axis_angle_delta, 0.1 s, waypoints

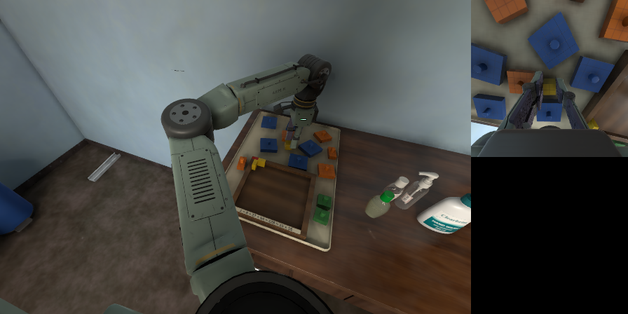R 798 15 40, 0 0 -100, -96 -28 0, 23. Base. Camera 231 27 516, 65 23 -73, 34 -94 0

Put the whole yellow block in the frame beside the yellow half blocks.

position: -0.4 0.1 0.7; rotation: -0.09 -0.07 -0.99 0.5; gripper: 1.8
base: 0.0 0.0 0.0
